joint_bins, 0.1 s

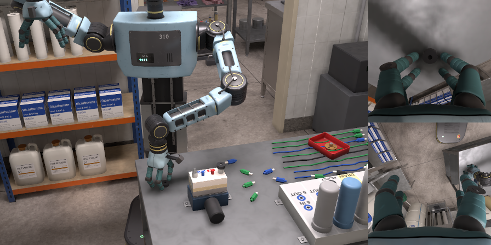R joints 167 58 -130 96 -51 116 123, 363 -331 489, 0 0 -100, 0 100 0, 112, tips 19 -66 131, 19 66 131, -19 66 131, -19 -66 131. L joints 67 17 -90 79 -111 80 42, 473 31 16, 0 1 -100, 93 -38 0, 40, tips 18 28 131, 19 -28 131, -19 -27 131, -19 27 131. Torso joints 770. Base. Camera 1599 171 908, -86 -4 -50, -3 100 -2

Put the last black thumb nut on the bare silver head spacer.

128 128 128 128 128 128 128 255 128 128 128 128 128 128 128 128 128 128 128 128 128 128 128 128 128 128 128 87 128 125 128 128 130 128 128 131 128 128 125 128 128 128 128 128
